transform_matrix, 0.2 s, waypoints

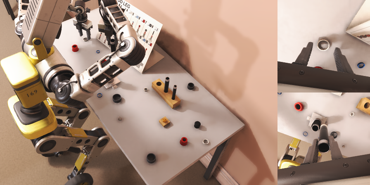R 361 -30 284, 0 0 -100, 61 -80 0, 26. L 386 376 34, 0 1 -100, 38 -93 -1, 52. Base. Camera -117 -929 1186, 35 51 -78, 82 -57 0
right matrix: 0.795 0.606 0.003 0.361 0.606 -0.795 -0.003 -0.030 0.001 0.004 -1.000 0.284; gripper: 0.026
left matrix: 0.926 0.378 -0.003 0.386 0.378 -0.926 0.006 0.376 0.000 -0.007 -1.000 0.034; gripper: 0.052
base: 0.000 0.000 0.000

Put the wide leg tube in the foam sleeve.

right matrix: 0.795 0.606 0.001 0.337 0.606 -0.795 0.003 -0.004 0.002 -0.001 -1.000 0.271; gripper: 0.016
